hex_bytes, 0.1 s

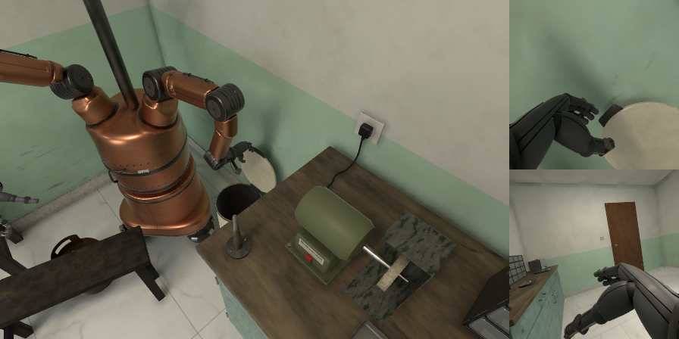R -588 622 407, 92 38 -13, -2 -28 -96, 81, tips 13 -10 103, 18 89 104, 3 90 105, -11 90 102. L -49 974 932, 28 90 35, -56 44 -70, 45, tips 13 -10 104, 18 -68 105, 3 -68 105, -11 -69 102. Camera 1626, -1 75 66, 100 2 0

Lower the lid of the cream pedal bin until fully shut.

8008008008008008000008008008008008008008008008008008008008097B0851800800800700800800800800800800800800800800800800
